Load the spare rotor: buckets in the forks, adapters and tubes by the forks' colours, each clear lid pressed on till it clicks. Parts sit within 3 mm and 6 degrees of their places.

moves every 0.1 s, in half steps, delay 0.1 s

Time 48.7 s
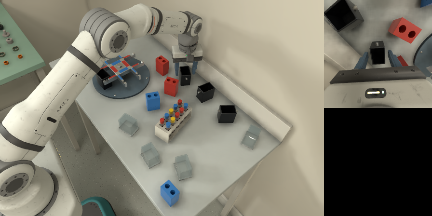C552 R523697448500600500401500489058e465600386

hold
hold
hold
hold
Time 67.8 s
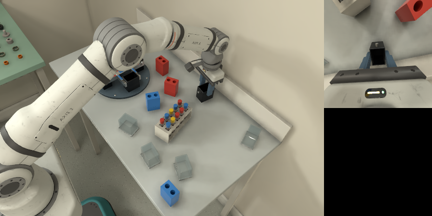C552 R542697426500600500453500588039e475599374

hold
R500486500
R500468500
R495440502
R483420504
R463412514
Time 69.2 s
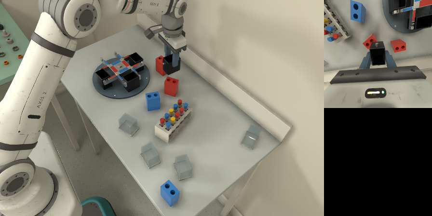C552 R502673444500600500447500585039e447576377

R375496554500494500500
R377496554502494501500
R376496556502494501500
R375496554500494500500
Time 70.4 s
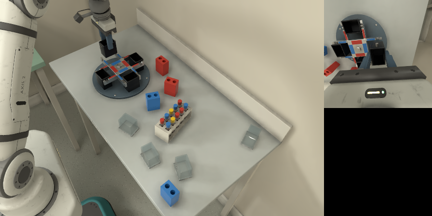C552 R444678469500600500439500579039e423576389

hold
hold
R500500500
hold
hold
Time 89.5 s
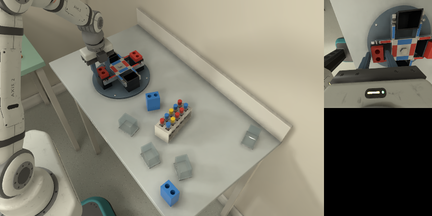C552 R440689441500600500580500561043e421565376

R500486500
R501472496500500500508
R513456477
R527450450
R543462418
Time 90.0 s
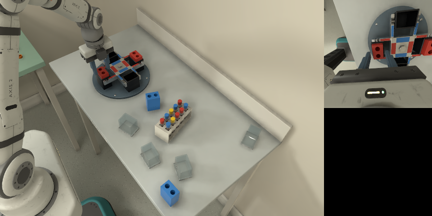C552 R442682438500600500580500561051e421561369

R556482395500498500500
R563496383
R566500380
R567500378
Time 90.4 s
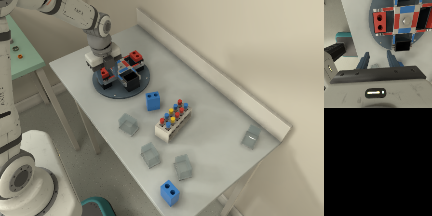C552 R454679417500600501579500561051e423555355

R567500378
R568502376
R568502376498498499500
R568502376
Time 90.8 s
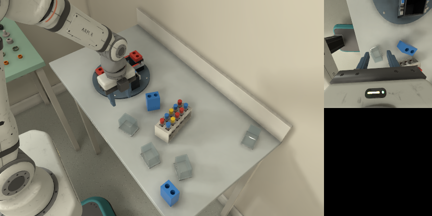C552 R467679392500600501579500561051e426551342

R567500378
R568500376
R570500377
R570502377498498499500
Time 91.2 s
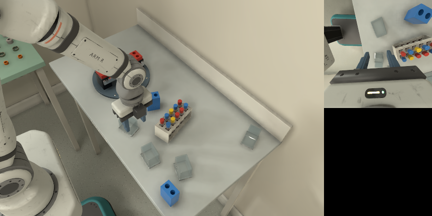C552 R481679366499600501579500562051e428550333

R568502376
R568502376
R567502378
R564508387
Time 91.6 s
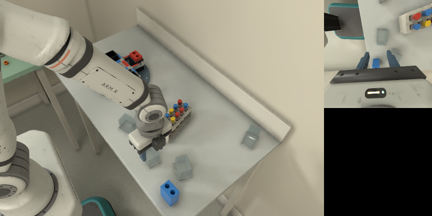C552 R494679341499600501578500562051e435551326

R556516401
R538526433498498499500
R522534463
R509526488
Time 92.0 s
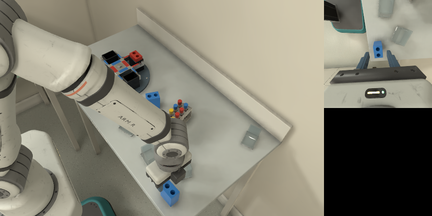C552 R503683324499600501578500563051e443554322

R503512497
R502502501499500497500
hold
R500500500
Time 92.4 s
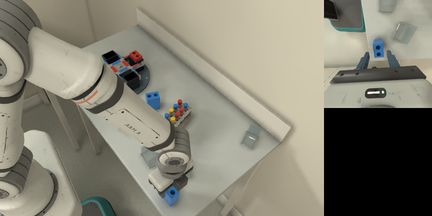C552 R504686323500600500578500563051e445555322

hold
hold
hold
R499506502
R499512502
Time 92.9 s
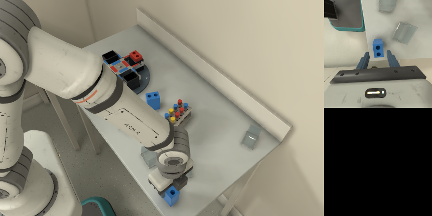C552 R504686323500600500578500563051e445555322

R499522504
R499530504
R499528502
R502518501500498500472
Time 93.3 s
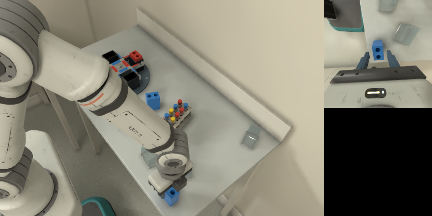C552 R504691324500600500578500563051e449557322

hold
R500500500500500500500
hold
hold
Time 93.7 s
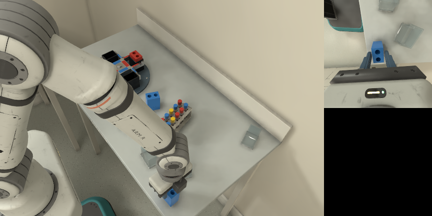C552 R504692324500600500577500564033e450557322

hold
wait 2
R500486500
R500470500
R496444505500498500500
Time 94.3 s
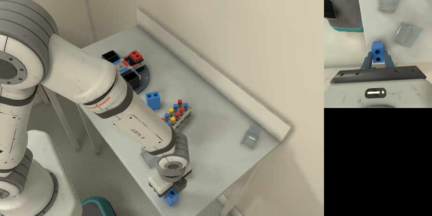C552 R504690324500600500577500563032e448556322

R494424515500494500500
R487414536500486500500
R480418559500478500500
R473442588500466500500
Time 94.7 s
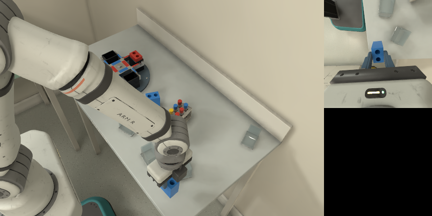C552 R502675329500600500573500569032e434551324

R465466611499456502500
R460486624501452503500
R461494628502450501500
R460496630502450501500
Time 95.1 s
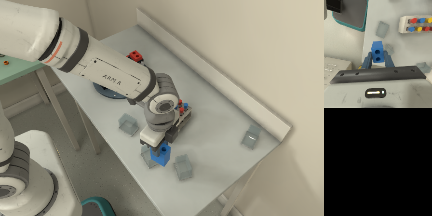C552 R495669352500600499549501587032e428550329

R458496629502450501500
R458496629502450501500
R458498629502450501500
R460498630502450501500
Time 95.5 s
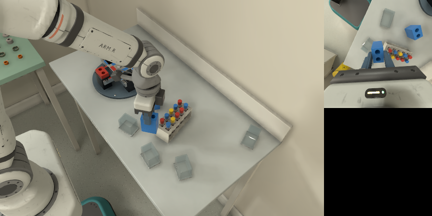C552 R487667378500600500515500599032e428551338

R460498630502450501500
R458496629502450501500
R458496629500450500500
R460498630500450500500
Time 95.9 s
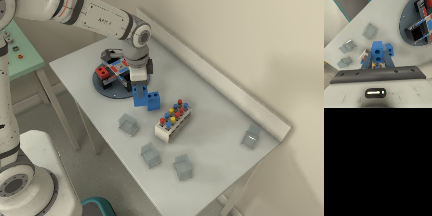C552 R479667404500600500480500598032e429554349

R461500628502450501500
R462504618502454501500
R468508603502460501500
R477520573502472501500
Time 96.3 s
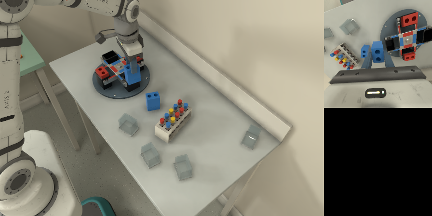C552 R471667429500600500448501586032e430560363

R488530543502484501500
R496526516
R500516504500498500500
hold
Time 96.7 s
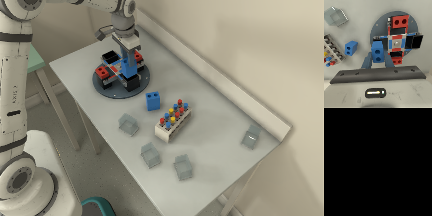C552 R468672438500600500440500580032e431563368

R500502500
hold
hold
R501500498
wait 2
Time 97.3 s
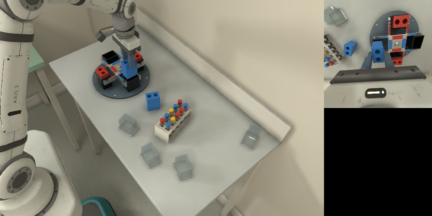C552 R468673437500600500439500579032e431563369

hold
R500502500
R500506500
R500508500
R500510500
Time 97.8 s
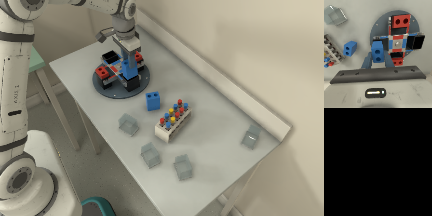C552 R468674437500600500439500580032e431563369

R498510499
R498510499
R500508500
hold
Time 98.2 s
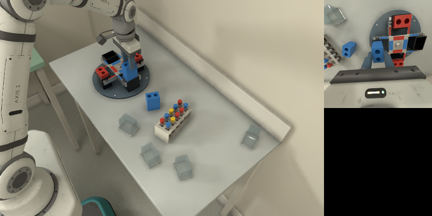C552 R468676437500600500439500580032e432564370

hold
hold
R499508497
R500520500
R500536500
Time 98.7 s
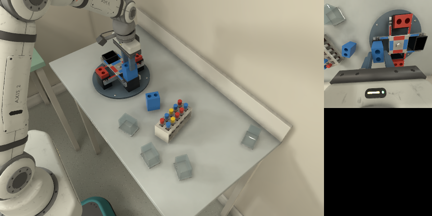C552 R468677437500600500439500579032e432565371

R500546500
R500548500
R500540500
R500526500
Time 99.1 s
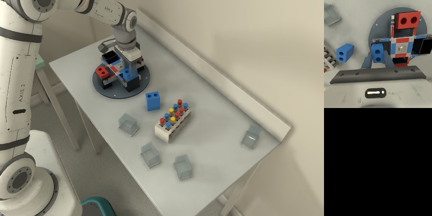C552 R468686437500600500439500580032e434568375

R500512500500500500511
R500504500
hold
hold
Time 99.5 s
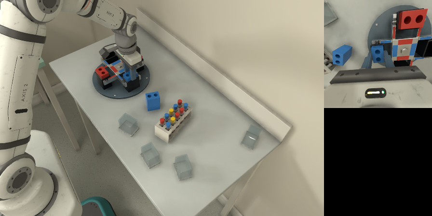C552 R468689437500600500439500579032e435569376

hold
hold
hold
hold
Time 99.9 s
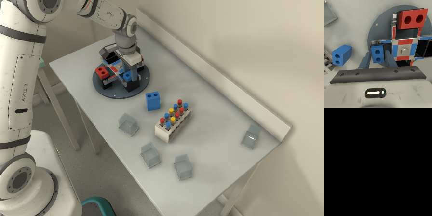C552 R468689437500600500439500580043e435569376

R500486500
R501472496500502500508
R516456480500510500500
R534450459500518500500
R559462434500532500500
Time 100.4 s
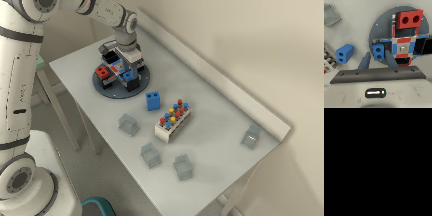C552 R471683435500600500443500582051e434565370

R576482415500542500500
R580502410500544500500
R573514418500538500500
R548526445500526500500
